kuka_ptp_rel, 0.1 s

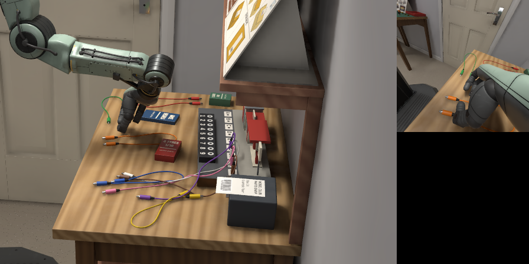R joints 13 10 76 29 -110 -90, 409 2 36, -38 -8 -92, 2 100 -10, 21, tips 22 29 129, 23 84 130, 8 53 90, -13 48 80. Torso joints 794. Camera 402 -1720 866, 12 89 -44, 99 -11 5

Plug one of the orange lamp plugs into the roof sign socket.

PTP_REL {A1 0.03, A2 -0.75, A3 -0.21, A4 -0.16, A5 0.82, A6 -0.50}
GRIP(14.0)
